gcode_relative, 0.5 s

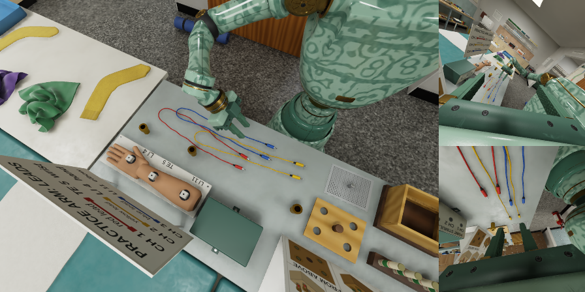R 360 -324 166, 12 65 -75, -98 18 0, 33. L 496 118 417, -17 -98 -7, -89 12 44, 110. Base. Camera 656 -313 737, -36 -12 -93, -24 97 -3

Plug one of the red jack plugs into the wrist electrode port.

T1 G91 G1 X67.1 Y-8.2 Z-70.1 A-0.1 B-0.3 C0.3 S31.8
